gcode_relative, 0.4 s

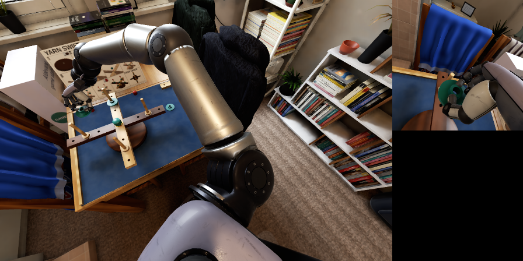R 609 -54 263, -24 29 -92, 78 62 -1, 9, tips 15 24 90, 15 53 92, 5 37 56, -8 35 50. Base. Head -52 59. Camera 93 -55 668, 32 -40 -86, -78 -62 0

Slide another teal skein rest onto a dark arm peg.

G91 G1 X37.0 Y48.6 Z-35.0 A0.0 B-0.1 C-12.7 S5.6
M100 (thumb) -1.1 -0.8 0.0
